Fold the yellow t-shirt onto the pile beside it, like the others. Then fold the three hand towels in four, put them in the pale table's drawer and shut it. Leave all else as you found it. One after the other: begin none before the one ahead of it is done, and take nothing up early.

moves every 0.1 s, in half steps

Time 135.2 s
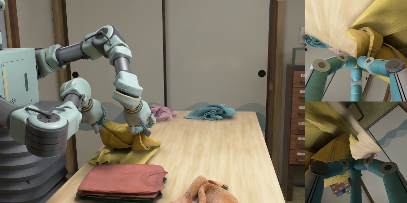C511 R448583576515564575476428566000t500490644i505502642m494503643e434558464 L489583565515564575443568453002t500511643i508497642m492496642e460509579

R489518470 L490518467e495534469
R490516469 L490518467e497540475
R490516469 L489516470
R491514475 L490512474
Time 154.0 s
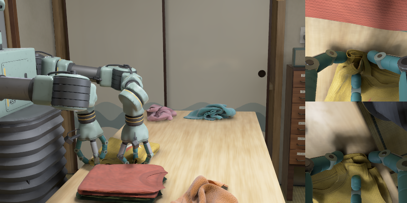C511 R446610557509599511466493594041t500471645i524514644m476514644e446536483 L483611548499599515417507445037t500528644i520489643m476486644e470545608

R499502503t500522492i475485488m526485488 Lt500488497i487507495m517509495
R499502503503500497500t500516494i482489491m519489491 L496502502503500501500m513507496
Rt500507499i494496499m507496499 L496500502502500499500i495503500m508504499
R499502503503500497500t500498503i503503504m498502504 L499502503504500498500t500498501i499500502m503502501
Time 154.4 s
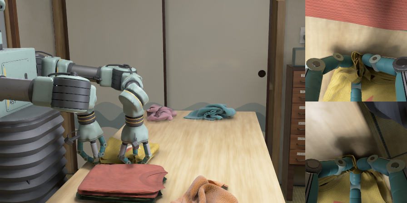C511 R447611558511599513466492594007t500486641i510505639m491504639e446537482 L482611548499599517417508445016t500520643i511494641m486492642e470545607

R499504503t500495504i506505505m495505505 L499502503t500499501i501499502m501501501
R502506504504500498500t500494503i507505504m493505504 L499504503504500500500t500500501m500500501
R502506504503500497500t500495502i506504504m492506505 L498504505505500502500t500499501i500500501m501500501
R502504504505500496500t500494503i506503504m492506505 L498504505505500502500
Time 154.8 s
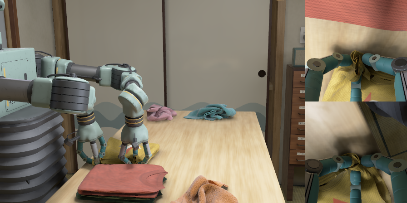C511 R447611558512598515465490593018t500484643i516508643m486507643e446538482 L482611548499598519417510445018t500520644i513493643m486492643e470544606

R501504502505500496500t500495503i503502503m494504504 L498504505505500502500t500497500i497502500m503502500
R501504502505500496500t500495503i504504503m495504503 L498506505506500499500t500491497i490505495m509506496
R501506502505500496500t500500501i499501500m502500500 L499506507506500499500t500489495i488507493m512507494
R503506503505500496500t500506498i491496496m510495495 L499504507509500500500t500487494i486508491m515509492
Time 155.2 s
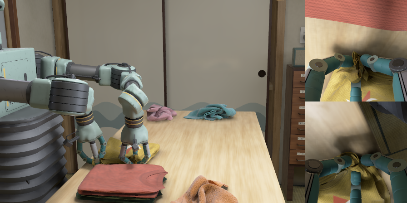C511 R447611558515597517465489593018t500484644i516508644m485508644e445539481 L482611549499597522417511445011t500516643i510495642m488493642e470544604

R503504503506500495500t500512495i483492491m518490490 L499502507509500500500t500486493i484509490m517510490
R502502504506500495500t500516492i479488486m522488485 L498502505509500500500t500484492i481510488m519511488
R499500503508500494500t500514493i483490489m519490488 L498504505509500500500t500484492i481510487m520511487
R497502503506500495500t500514493i482490488m518490488 L497504503507500501500i481510487m520511487
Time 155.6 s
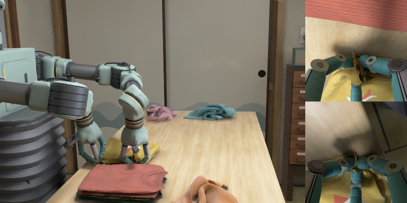C511 R448611559518596521464486592004t500490642i509504641m492504641e445540479 L482611550498596527417514446008t500514643i509495642m489494642e469542602

R499502503 L498502505t500484492
Rm518490487 L498502505503500501500i481511487
R500504504t500514492i481490488m519490487 Lm521512487
L498504505t500484491m521512486
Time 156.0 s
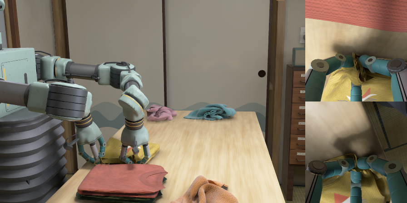C511 R448611559519596522464486592004t500490642i509504642m492504642e444541478 L482611550498596529417514446008t500514644i509495642m489494643e469542601

R499504503i481490487 Li480511486
Rt500515492 Lt500483491
hold
hold
Rm519489486
R499504503
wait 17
R499498503 L498500505
R499492503 L498494505
R500480504 L499484507
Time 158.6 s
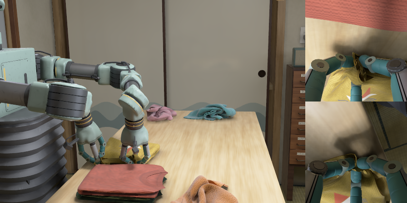C511 R448611559519596522464486592004t500490643i509505642m492505642e445541478 L482610550498596529417514446007t500513644i509495642m490494643e469542601

R500470504t500515491i480489486 L499474507m521512485
R499462507t500510495i486493492m514492492 L499466507
R499460507t500504498i494497497m506496497 L501462506t500486492i482510488m519510488
R500460509t500504499i494497498 L501462506t500492496i489506494m512506494
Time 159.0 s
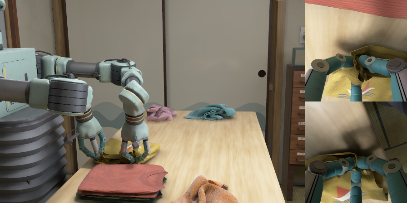C511 R448606560519596522464486592004t500490643i509504643m492504643e445537479 L483606551498596529417514446007t500513644i509496642m490494643e470538602

R500460511t500505498 L501462508t500495498i493503497m507504497
R500462511i493497497 L500460509
R503462512t500506497m507496496 L500460511i492504496m508505496
R503462512i492497496 L501460513t500493497m509505496
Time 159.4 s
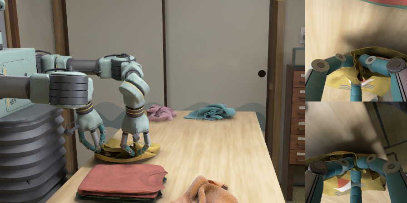C511 R449600561519596522464486592004t500489644i509504643m492504643e446533480 L483600552498596529417514446009t500514645i509495643m489494644e470534603

R501462513 L503462512
R500468511 L500468511m509505495
R499476507 L499474507
R500486504
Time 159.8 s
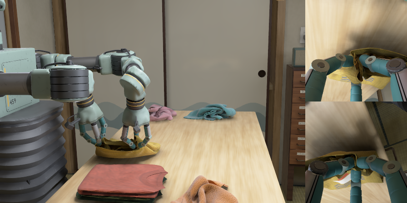C511 R449595563519596522464486592004t500490644i509504643m492504643e446530481 L484595554498596529417514446009t500514645i509495644m489494644e470530605

hold
L498496501m509505495
hold
hold
R497492503 L499492503
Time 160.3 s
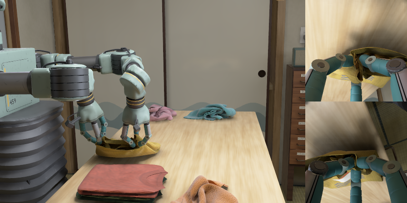C511 R449594563519596522464486592004t500490644i509504643m492504643e446529482 L484594554497596529417514446009t500514645i509495644m489494644e470529605

R498488505 L500488504
R499480507e501484506 L501480508i491504496
R500478511499500498500e501478508 L500476511
R501472513 L501470513498500501500
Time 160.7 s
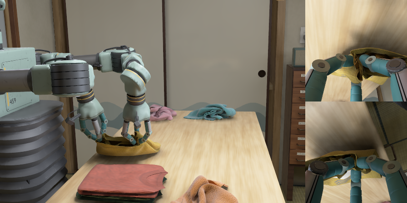C511 R450592564519596522464486592004t500490644i509504643m492504643e446527483 L484592555498596529417514446008t500514645i509495644m489494644e470527606

R502470514497500499500 L502468514t500492497
R503462516497500499500 L503464516
R505458520497500499500 L504458518499502503500i491505495m510505495
R504454523497500499500 L502454519t500492496m510506495e498478516
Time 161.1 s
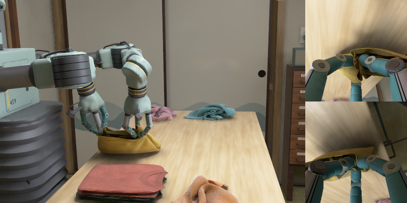C511 R451586567519596521464487593004t500490644i509504643m492504643e447522486 L485586558497596528417513446008t500514645i509495644m489494645e470524609

R504450524497500499500 L503450521497502503500i490505495
R504446524496500500500 L504444523
R505442526497498497500 L505442526497500503500
R506440528495498498500 L507438530t500491496m511506494
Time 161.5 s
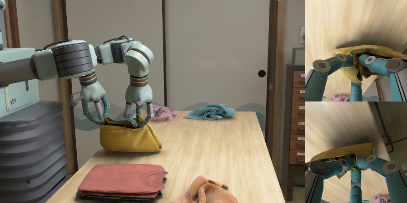C511 R452577571520596519464490593004t500490644i509504643m492504643e447516491 L486577561495596527416511447008t500514645i509495644m489494645e470518613

R504436529 L509436533497500503500
R505434531495494498500 L508432538496496502500
R506430528493490499500 L509430544495490502500
R507428530493486499500 L510426551493484503500
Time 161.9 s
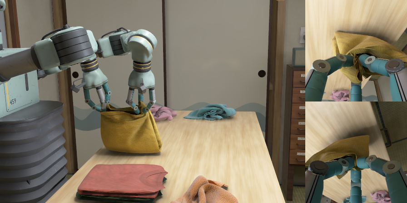C511 R453568575520597516461492592004t500490644i509504643m492504643e446508496 L488568567494597525417509445008t500514646i509495644m489494645e468511619

R507426530493484499500 L512426556493480503500
R506428528493482499500 L512428556493480503500
R505432526491480500500 L511434554493480503500
R504442518491480500500 L508442542493480503500
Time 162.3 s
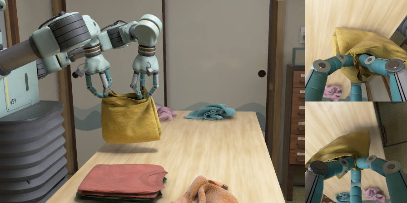C511 R455555581519597513451497587004t500490644i509504643m492504643e443499502 L490555577489598519424504435008t500514646i509495644m489494645e466504628

R503452512494480501500 L505452531493480503500
R503464501496478500500 L500462515496476502500e496494511
R501470493496476500500 L498468505497474499500
R501474482497472499500 L494474496497472499500
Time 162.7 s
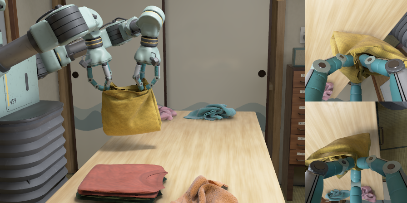C511 R455549581517598512440500580004t500490644i509505643m492504643e441494504 L491549580486598514434501425008t500514646i509495644m490494645e464502632

R498476477497470499500 L491478495497470499500
R498478470497470499500 L488478492497470499500
R495480465497470499500 L486480493497470499500
R494480459497472499500 L485480491497470499500
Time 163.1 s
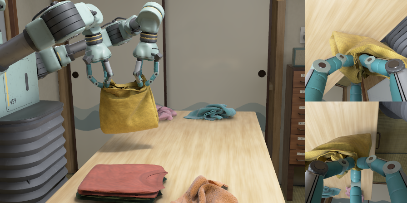C511 R455546577515598514427501569004t500490644i509505643m492504643e440492500 L490546579484598509448500415008t500514645i509496644m490494645e464502633

R494482452498472501500 L482482490497470499500
R492482449498472501500 L482482489497470499500
R493484446496470502500 L481484487497470497500
R492486444496470500500m508496496 L481484487497470497500
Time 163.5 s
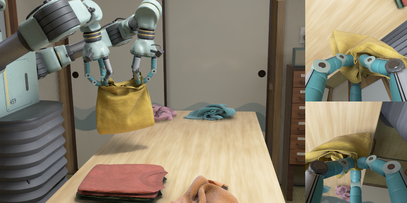C511 R455544570513598515418502558004t500490644i509505643m491504643e438491492 L487544578483598506461499408008t500513645i510496645m490493645e464503634

R492488442496470500500 L478486486497470499500
R493490440497472499500 L478488486497470499500i489505494
R492490438498472501500 L477490484497470499500
R492492438498470501500 L477492482499470498500
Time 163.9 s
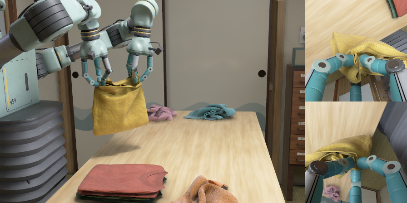C511 R454542559510598515409503541004t500489644i509505643m492504643e436490483 L484542575484599500480497402008t500513645i510496645m490493645e464504635

R493492440496470500500 L477492482497472499500
R493494442496470500500 L477494482497472499500
R494496443497470499500 L477496482497470499500e509528496
R495496445497472499500 L476496480499470498500
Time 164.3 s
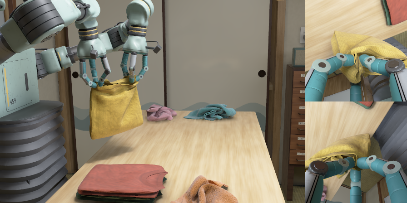C511 R453541549507599515403504525004t500489644i509505643m491504643e432491474 L481541572485599497496496400008t500513645i510496645m490493645e465507635

R494498443497472499500 L474498477499470498500
R496498443497472499500 L472498471499470498500
R495500441499470498500 L469498466499470498500
R496498438499470498500 L467498460500470500500
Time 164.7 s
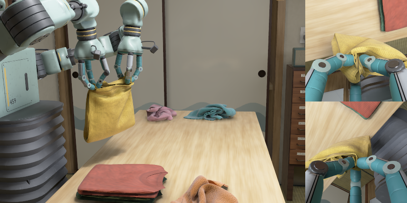C511 R452542540506599515400505508004t500489644i509505643m491504643e428492466 L476541567487599494514496401008t500513645i510496645m491493645e467511633

R495500436499470498500 L466498458500470500500e508506468
R495498436499470498500 L464500455500470500500
R495500436499470498500 L463500451499470498500
R495498436497470499500 L459500448499470498500
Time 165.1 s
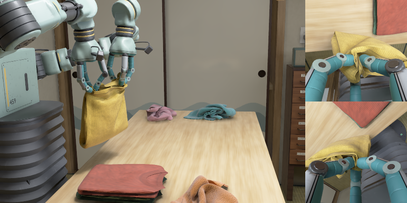C511 R452542529504599516401506491004t500490644i509505643m491504643e423493457 L471542559488599492530496405008t500513645i510496645m491493645e468513628

R497500435497470499500 L461500447499470498500
R497498435497472499500 L461500447499472498500
R497500435499472498500 L461498447499472498500
R496500438499474498500 L461498447500472500500e503504453
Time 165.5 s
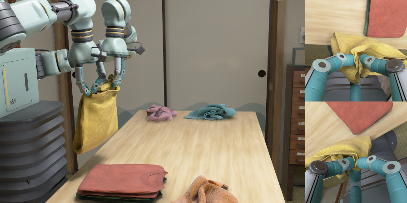C511 R452542518502599515403506475004t500490644i509505643m491504643e417495450 L465542550491599490545495411008t500513645i510496645m491493645e469515620

R496500443499474498500 L463500451500474500500
R496498447499476498500 L467500456500476500500
R498498452497478499500 L469500461499478498500
R498498457497480499500 L473498464499480498500
